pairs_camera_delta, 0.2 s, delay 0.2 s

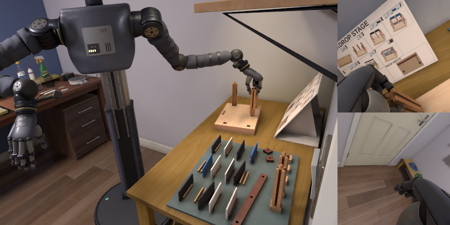R -430 140 770, 9 90 42, 12 41 -90, 96, tips 15 -12 123, 21 106 124, 4 106 125, -13 107 122, -28 104 102. L 468 -111 1294, 8 91 39, -90 -10 42, 9, tips 15 -29 124, 15 -62 125, 6 -45 63, -10 -43 56, -22 -42 51. Base. Camera 664, -9 -90 -42

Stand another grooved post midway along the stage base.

R: position x=+0 y=+0 z=+0 | L: position x=+1 y=+15 z=+7 rotation rx=-0.2 ry=+0.2 rz=-0.4 grip=-9 thumb thumb_x=+2 thumb_y=-18 thumb_z=-6 index index_x=+3 index_y=+19 index_z=-7 middle middle_x=+0 middle_y=+0 middle_z=+0 ring ring_x=+0 ring_y=+0 ring_z=+0 little little_x=+0 little_y=+0 little_z=+0
